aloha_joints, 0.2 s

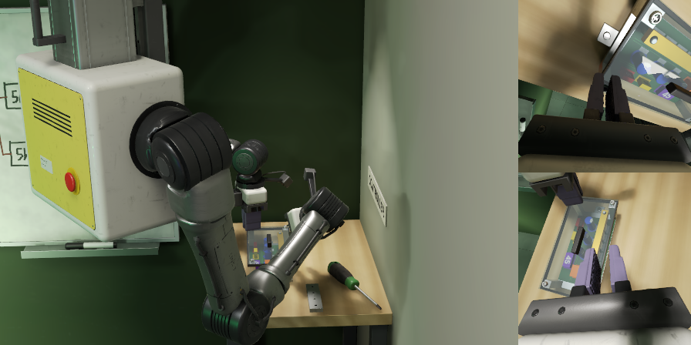R joints 13 -7 -16 99 42 -79 128, 492 43 112, 23 79 -57, 96 -28 1, 15. L joints 54 43 -78 101 62 -82 -141, 482 213 66, 0 0 -100, -31 -95 0, 8. Torso joints 457. Base. Camera -624 -1296 884, 56 75 -34, 80 -61 -2
[0.948, 0.746, -1.361, 1.757, 1.086, -1.436, -2.466, 0.08, 0.224, -0.119, -0.280, 1.729, 0.732, -1.387, 2.227, 0.16, 0.457, 0.000, 0.000, 0.000]

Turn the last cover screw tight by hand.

[0.909, 0.742, -1.309, 1.761, 1.064, -1.464, -2.135, 0.24, 0.224, -0.119, -0.281, 1.730, 0.732, -1.387, 2.227, 0.16, 0.457, 0.000, 0.000, 0.000]
